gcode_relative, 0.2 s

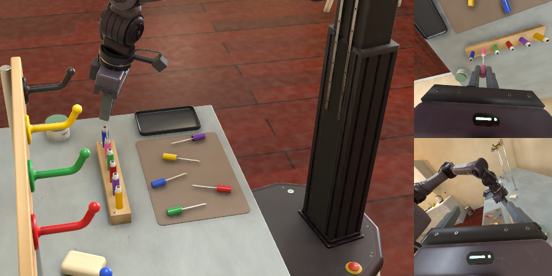R 510 -146 1136, 6 100 -7, 92 -8 -39, 110. L 608 113 927, 18 -11 -98, 52 85 0, 14. Camera 924 1292 1724, -34 -74 -58, -91 40 3

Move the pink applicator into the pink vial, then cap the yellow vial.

T2 G91 G1 X0.2 Y0.1 Z-11.7 A0.0 B0.0 C0.0 S0.1
